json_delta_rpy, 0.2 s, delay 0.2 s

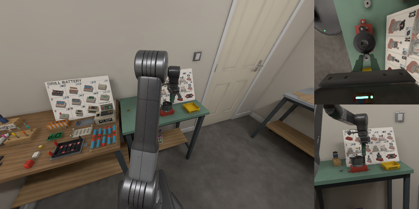R 540 -307 968, 0 0 -100, 100 3 0, 21. Base. Camera -84 -24 1427, 78 -21 -59, -26 -97 0

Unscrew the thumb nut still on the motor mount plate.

{"arm": {"position": {"x": 0.5, "y": -0.2, "z": 0.1}, "rotation": {"roll": 0.0, "pitch": 0.0, "yaw": 17.5}, "grip": 0.33}}
